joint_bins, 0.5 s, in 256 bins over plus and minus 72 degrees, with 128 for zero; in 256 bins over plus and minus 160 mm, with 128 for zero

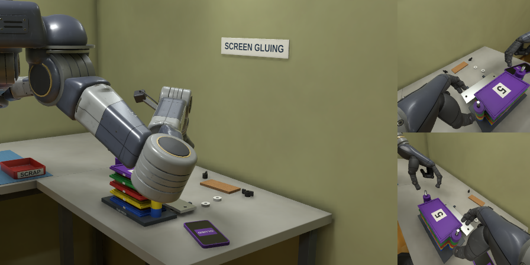R joints 73 64 -92 122 73 -60 26, 382 -110 154, -19 34 -92, 88 47 -1, 60, tips 15 10 125, 24 85 125, 7 85 126, -10 40 66, -21 39 60. L joints 73 68 -95 126 61 -57 49, 396 119 161, -10 -39 -92, -97 22 1, 57, tips 15 -11 125, 24 -84 125, 7 -83 125, -10 -40 66, -21 -39 59. Torso joints 583. Base. Camera -307 -1133 500, 61 77 -20, 79 -62 2

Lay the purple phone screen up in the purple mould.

133 130 124 131 100 121 154 204 128 128 128 128 128 128 128 128 128 128 128 128 128 128 128 91 132 136 92 113 122 141 167 128 128 128 128 128 128 128 128 128 128 128 128 128 128 128 129 128 128 128
